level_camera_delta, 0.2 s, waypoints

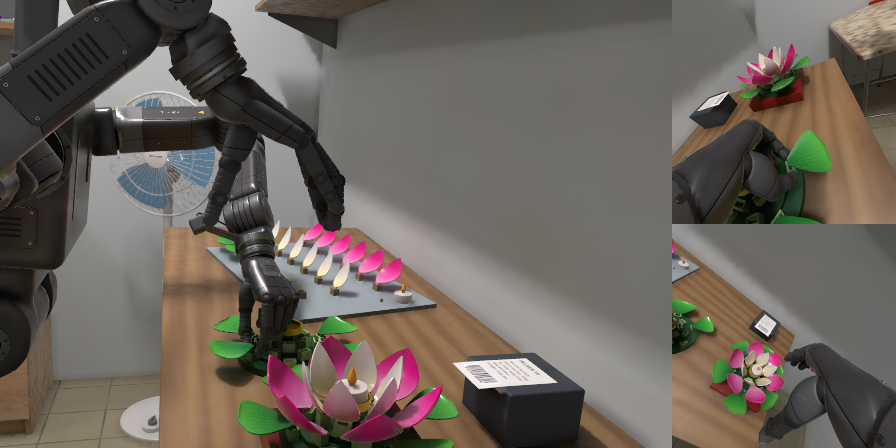R -59 123 612, 0 100 0, 97 0 25, 96, tips 15 -12 123, 21 106 124, 4 106 125, -13 107 122, -28 104 102. L -104 389 901, -12 97 -21, -63 9 77, 12, tips 16 -27 124, 16 -65 126, 7 -44 67, -10 -41 60, -22 -40 54. Base. Camera 425, 1 21 98, 100 -6 0

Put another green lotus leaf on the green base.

L500500500500500500499t499499500i500500500m500500503r500500502l501502503 B500500500
